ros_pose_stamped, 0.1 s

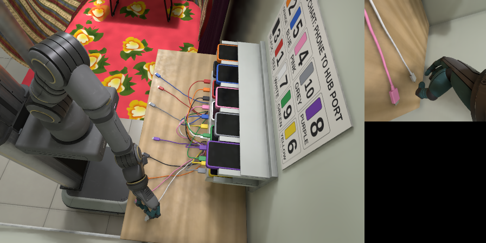R 366 -256 37, -20 -47 -86, 85 -52 8, 11, tips 14 22 91, 14 56 91, 5 37 62. Base. Camera 459 -325 832, -1 46 -89, 99 10 4
pose: {position: {x: 0.3657, y: -0.2559, z: 0.0369}, orientation: {x: 0.846, y: 0.463, z: -0.209, w: 0.161}}
gripper: {position: 0.0113}
thumb: {thumb_x: 0.0143, thumb_y: 0.0224, thumb_z: 0.0906}
index: {index_x: 0.0144, index_y: 0.0560, index_z: 0.0912}
middle: {middle_x: 0.0055, middle_y: 0.0366, middle_z: 0.0624}
base: {forward: 0.0000, left: 0.0000, turn_left: 0.000}

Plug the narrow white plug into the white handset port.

pose: {position: {x: 0.3664, y: -0.2555, z: 0.0353}, orientation: {x: 0.846, y: 0.463, z: -0.207, w: 0.163}}
gripper: {position: 0.0114}
thumb: {thumb_x: 0.0143, thumb_y: 0.0225, thumb_z: 0.0906}
index: {index_x: 0.0142, index_y: 0.0560, index_z: 0.0909}
middle: {middle_x: 0.0055, middle_y: 0.0368, middle_z: 0.0619}
base: {forward: -0.0001, left: 0.0000, turn_left: 0.000}
